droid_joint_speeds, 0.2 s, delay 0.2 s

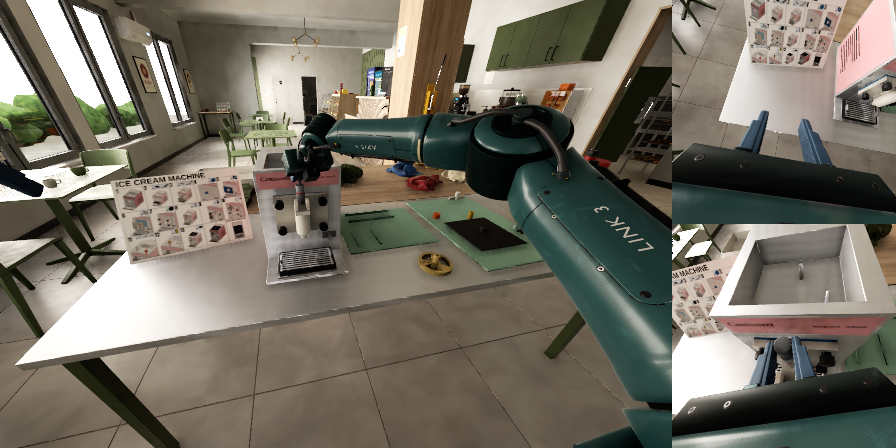R joints 114 11 -115 58 -90 42 41, 730 -43 332, 76 20 -62, 26 -97 0, 22. L joints 147 68 -119 100 -86 76 30, 511 380 412, 64 0 -77, 0 -100 0, 43. Torso joints 377. Base. Camera 118 -18 530, 85 -18 -50, -20 -98 0

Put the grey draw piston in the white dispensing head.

[-0.03, 0.01, -0.03, 0.04, -0.06, -0.04, 0.07, 1.00, 0.00, 0.00, 0.00, 0.00, 0.00, 0.00, 0.00, 0.61, 0.000, 0.000, 0.000, 0.00]
